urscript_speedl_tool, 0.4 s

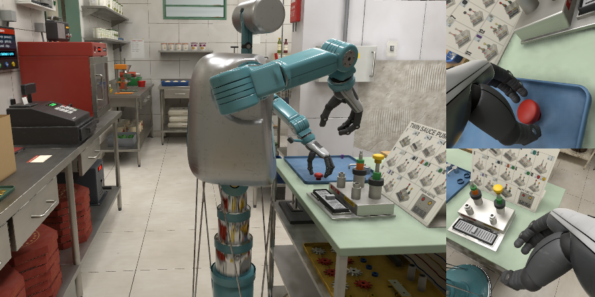R 302 194 1094, -35 83 43, 93 33 14, 40, tips 15 19 125, 21 74 125, 4 74 125. L 406 495 1638, 0 100 0, -84 0 54, 48, tips 15 -16 124, 24 -78 125, 6 -78 125. Base. Camera 529, 0 23 97, 100 0 0

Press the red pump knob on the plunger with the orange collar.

speedl(in_tool([0.000, 0.000, 0.000, 0.00, 0.00, 0.00]), a=5) # right
rq_move(148) # right
set_thumb([0.000, 0.000, 0.000]) # right
set_index([0.000, 0.000, 0.000]) # right
set_middle([0.000, 0.000, 0.000]) # right
speedl(in_tool([0.000, 0.000, 0.004, 0.00, 0.00, 0.00]), a=5) # left
rq_move(153) # left
set_thumb([0.002, -0.012, 0.000]) # left
set_index([0.000, 0.012, 0.000]) # left
set_middle([0.000, 0.013, 0.000]) # left
set_base([0.000, 0.000, 0.000])
